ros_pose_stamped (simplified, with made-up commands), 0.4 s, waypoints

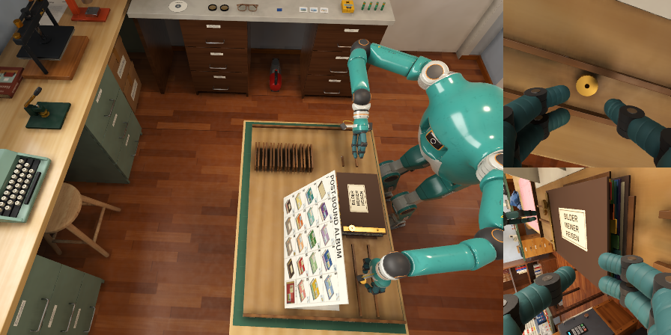R 476 3 913, 20 84 -51, -14 -49 -86, 20, tips 0 -19 145, 12 18 147, -12 18 146. L 612 464 868, 1 0 -100, 0 -100 0, 30, tips 0 24 145, 12 -23 146, -12 -23 147. Base. Camera 1051 547 2002, -10 -47 -88, -98 21 0
right_pose: {position: {x: 0.4759, y: 0.0031, z: 0.9127}, orientation: {x: -0.862, y: 0.109, z: -0.052, w: 0.493}}
right_gripper: {position: 0.0199}
right_thumb: {thumb_x: 0.0000, thumb_y: -0.0190, thumb_z: 0.1450}
right_index: {index_x: 0.0115, index_y: 0.0181, index_z: 0.1467}
right_middle: {middle_x: -0.0115, middle_y: 0.0178, middle_z: 0.1464}
left_pose: {position: {x: 0.6119, y: 0.4636, z: 0.8676}, orientation: {x: 1.000, y: -0.001, z: 0.003, w: 0.002}}
left_gripper: {position: 0.0299}
left_thumb: {thumb_x: 0.0000, thumb_y: 0.0240, thumb_z: 0.1454}
left_index: {index_x: 0.0115, index_y: -0.0231, index_z: 0.1463}
left_middle: {middle_x: -0.0115, middle_y: -0.0229, middle_z: 0.1465}
base: {forward: 0.0000, left: 0.0000, turn_left: 0.000}

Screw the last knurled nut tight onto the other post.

right_pose: {position: {x: 0.4758, y: 0.0031, z: 0.9129}, orientation: {x: -0.862, y: 0.109, z: -0.052, w: 0.493}}
right_gripper: {position: 0.0193}
right_thumb: {thumb_x: 0.0000, thumb_y: -0.0184, thumb_z: 0.1450}
right_index: {index_x: 0.0115, index_y: 0.0182, index_z: 0.1467}
right_middle: {middle_x: -0.0115, middle_y: 0.0179, middle_z: 0.1463}
left_pose: {position: {x: 0.6152, y: 0.4627, z: 0.8245}, orientation: {x: 1.000, y: -0.003, z: 0.000, w: 0.002}}
left_gripper: {position: 0.0293}
left_thumb: {thumb_x: 0.0000, thumb_y: 0.0238, thumb_z: 0.1456}
left_index: {index_x: 0.0115, index_y: -0.0232, index_z: 0.1463}
left_middle: {middle_x: -0.0115, middle_y: -0.0225, middle_z: 0.1466}
base: {forward: -0.0001, left: -0.0002, turn_left: 0.000}
